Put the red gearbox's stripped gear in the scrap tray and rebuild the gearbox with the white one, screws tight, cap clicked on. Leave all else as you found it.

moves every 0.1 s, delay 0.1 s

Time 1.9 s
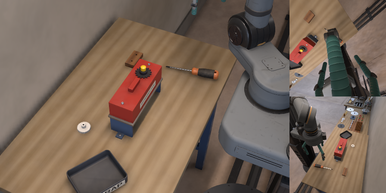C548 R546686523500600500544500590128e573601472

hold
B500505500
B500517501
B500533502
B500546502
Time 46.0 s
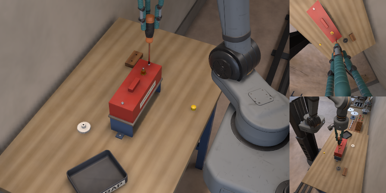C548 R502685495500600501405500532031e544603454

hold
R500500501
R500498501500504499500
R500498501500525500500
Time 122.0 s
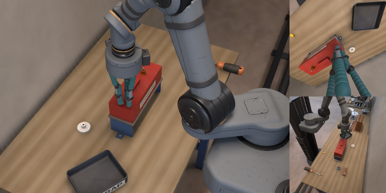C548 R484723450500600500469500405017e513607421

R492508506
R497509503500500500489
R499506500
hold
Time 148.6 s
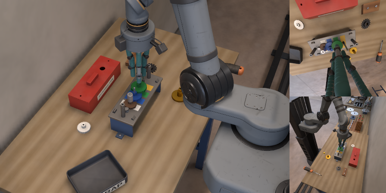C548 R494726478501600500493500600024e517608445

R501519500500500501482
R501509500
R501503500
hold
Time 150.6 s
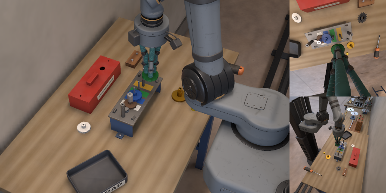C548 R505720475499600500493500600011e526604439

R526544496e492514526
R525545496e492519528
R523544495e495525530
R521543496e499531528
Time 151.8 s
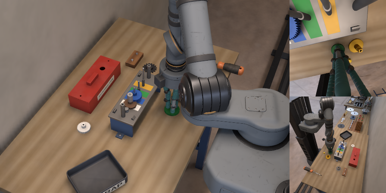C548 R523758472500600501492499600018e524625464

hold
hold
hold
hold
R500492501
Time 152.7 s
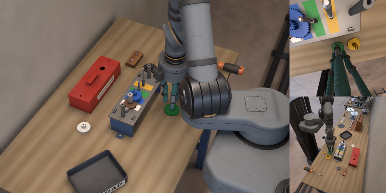C548 R521748472500600500493500600027e524620456

R472459493
R468461493
R464463490
R459471488
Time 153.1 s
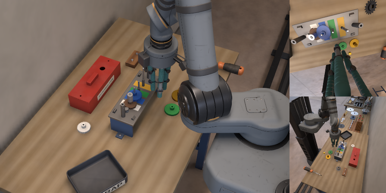C548 R509730469500600501493499600027e521610438

R455481488
R459491489
R467499491499500501500
R480512494
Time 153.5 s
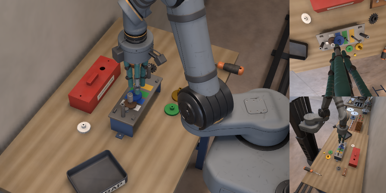C548 R491723464501600500493500600027e515608429

R491522498
R497522500
R499516500500500501483
R500508500
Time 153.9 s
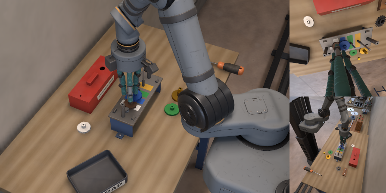C548 R487731463500600500493500600027e510612432

R500503500
R500501500
hold
hold
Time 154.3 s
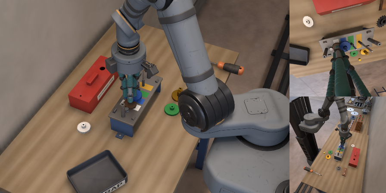C548 R487733463500600500493500600016e509613434

R500500500500500500493
hold
hold
R500493500
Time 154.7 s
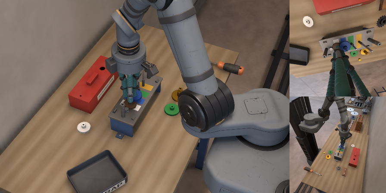C548 R487733463500600500493500600016e509613433

R500484500
R500475500
R501471499
R505479495
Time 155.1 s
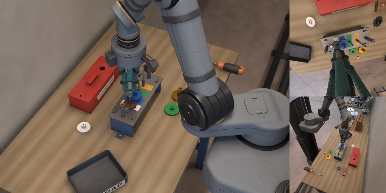C548 R487725463500600500493500600016e512610430

R511492491
R518507484
R524520479
R525531478
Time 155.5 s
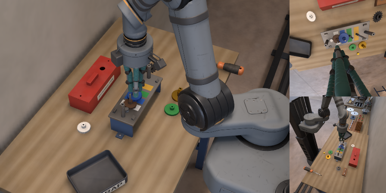C548 R494725456499600500493500600016e517607424

R523538479e495511506
R522541480e495518506
R522541480e497522507
R519539482e497526507
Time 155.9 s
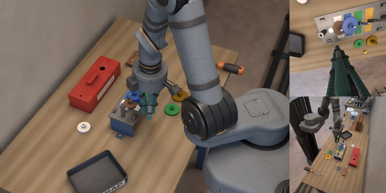C548 R503740448499600499493501600016e516611427

R515535487
R509527493
R504519498
R501512500
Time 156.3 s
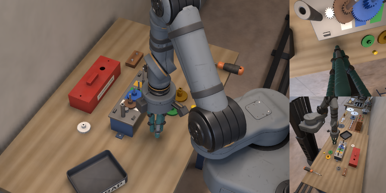C548 R508754443500600500493500600016e514622432

R500507500500500500511
R500502500
R499500500
hold
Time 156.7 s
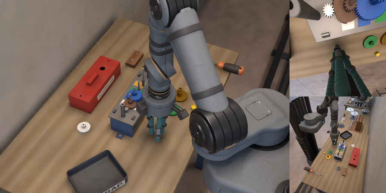C548 R508757444500600500493500600027e514625434

R500499500
hold
hold
R500492500
R499483501500500500497
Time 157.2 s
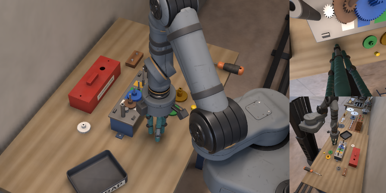C548 R508756443500600500493500600027e514625434

R498471503
R495462508
R489458516
R483459523
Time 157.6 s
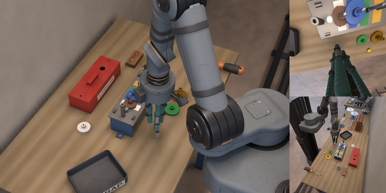C548 R506740447500600500493500600024e518613425

R480461528e506495483
R478465531e502499493
R477473532e493501510
R475484537e488506520
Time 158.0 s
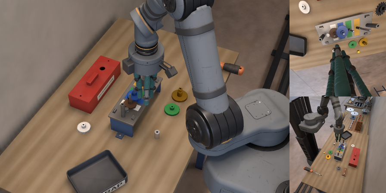C548 R498726458500600500493500600024e519611421

R479497531
R485508520
R493520509
R497530503
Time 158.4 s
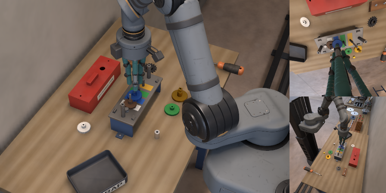C548 R491727470501600499493501600024e513616431

R499527501
R500518500501500500483
R500509500
hold
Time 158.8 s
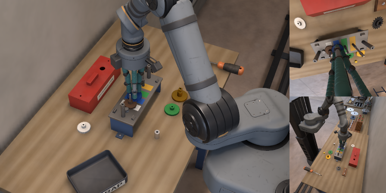C548 R490736470501600500493500600019e511619435

R500500500
hold
hold
R500493500
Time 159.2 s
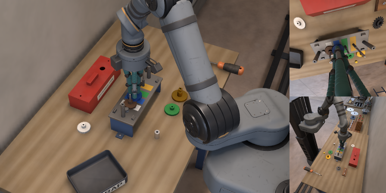C548 R490736470500600500493500600011e510620435

R500484500
R500473500
R501467500
R506472497
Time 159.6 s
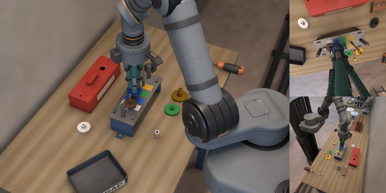C548 R490728470500600500493500600011e512616432

R514484494
R523500489
R529515486
R529530486
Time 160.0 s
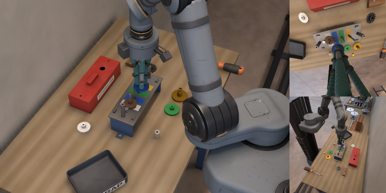C548 R498723467500600500493499600011e517611427

R526540488
R524543489
R524543489
R522541489e505523517
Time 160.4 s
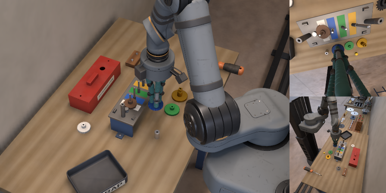C548 R509741461500600500493500600011e520615432

R518537491
R511528495
R503519498
R500512500
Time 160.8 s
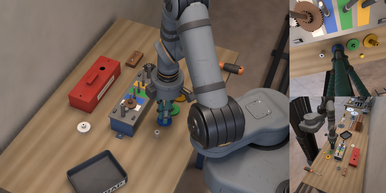C548 R516755458500600500493500600011e521625439

R500506500500500500513
hold
hold
hold
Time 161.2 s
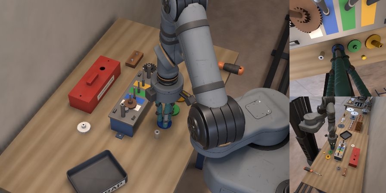C548 R516758458500600500493500600023e520628441

hold
R500491500
R499482501
R494471501
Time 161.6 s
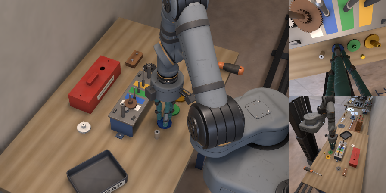C548 R515755458500600500493500600024e521626440

R488462501
R480457503
R474456504
R469458505
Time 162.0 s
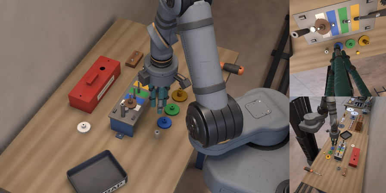C548 R509738459500600500493500600024e521616431

R466462506
R462472507
R462484507
R470500505
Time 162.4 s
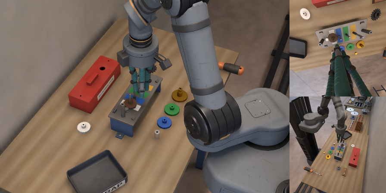C548 R492723462501600500493500600024e515611424

R481514503
R492527502
R498534501
R500529500e494517508
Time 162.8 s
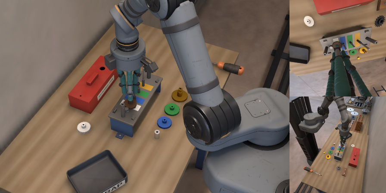C548 R487731463501600500493500600024e511615428

R500518500500500501482e498510504
R500508499
R500503500
hold
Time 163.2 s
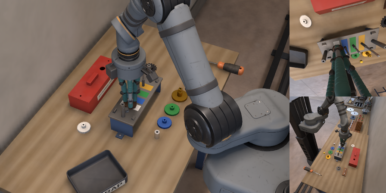C548 R487738463500600500493500600017e508620431

hold
R500500500
hold
hold
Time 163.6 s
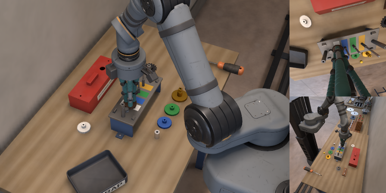C548 R487739463500600500493500600011e508620431

hold
R500493500
R500484500
R500473500
